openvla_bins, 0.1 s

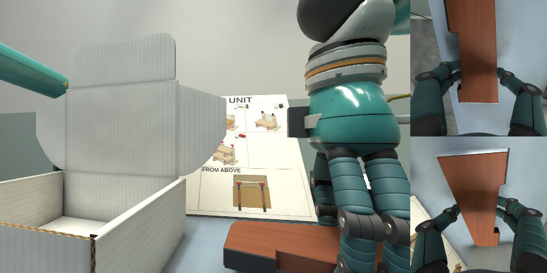R 130 102 155, 0 100 -1, -33 -1 -94, 59, tips 0 -39 145, 12 37 146, -12 36 146. L -392 105 496, 0 100 0, 97 0 -26, 59, tips 0 39 145, 12 -37 146, -12 -37 146. Base. Camera 150, 0 -100 1

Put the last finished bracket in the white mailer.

128 128 128 128 128 128 89 128 128 128 128 128 128 128 128 128 128 128 128 128 128 128 89 128 128 128 128 128 128 128 128 128 128 128 128
